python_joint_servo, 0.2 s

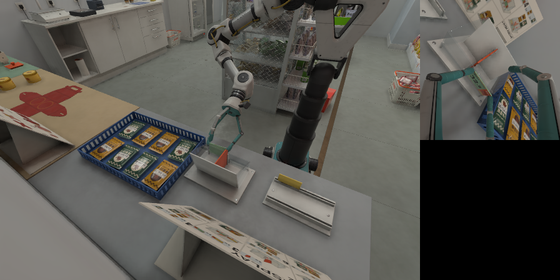R joints -18 60 -30 122 -31 -48 156, 510 -351 90, 86 -11 -50, 9 -93 36, 92, tips 0 -50 199, 49 29 200, -43 25 201. Torso joints 418. Base. Camera 1026 -154 617, -68 -29 -68, -37 93 -3
arm.servo_j([-0.312, 1.054, -0.526, 2.124, -0.545, -0.846, 2.718])
arm.gripper.move(0.092)
arm.move_thumb(0.000, -0.050, 0.199)
arm.move_index(0.049, 0.029, 0.200)
arm.move_middle(-0.043, 0.025, 0.201)
torso.move(0.418)
base.move(0.000, 0.000, 0.000)

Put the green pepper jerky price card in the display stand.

arm.servo_j([-0.223, 1.032, -0.595, 2.137, -0.437, -0.936, 2.572])
arm.gripper.move(0.077)
arm.move_thumb(0.000, -0.044, 0.199)
arm.move_index(0.050, 0.029, 0.200)
arm.move_middle(-0.037, 0.017, 0.200)
